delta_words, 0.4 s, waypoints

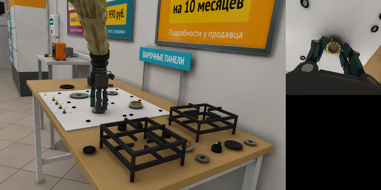R -180 305 975, 0 100 0, 55 0 -83, 52. Base. Camera 344, 2 24 97, 100 -7 0

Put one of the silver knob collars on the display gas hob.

R right 1 up 9 near 1
